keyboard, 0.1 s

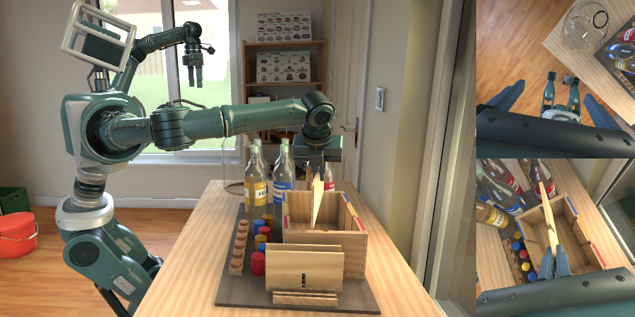R 199 264 783, 17 87 47, 94 -1 -33, 5. L -176 49 1355, 0 100 0, 38 0 -92, 110. Base. Camera 509, -1 26 96, 100 3 0

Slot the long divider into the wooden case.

R> d2 w7 q3 x5
